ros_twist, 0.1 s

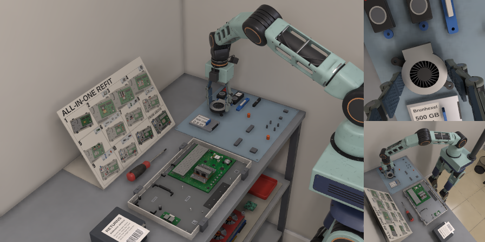R 614 -228 43, 0 0 -100, -100 0 0, 71. Base. Camera -136 1072 1077, 47 -65 -60, -83 -56 -3

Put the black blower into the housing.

twist: {linear: {x: -0.064, y: 0.163, z: 0.099}, angular: {x: 0.00, y: 0.00, z: 0.00}}
gripper: {position: 0.060}
cmd_vel: {linear: {x: 0.000, y: 0.000}, angular: {z: 0.00}}
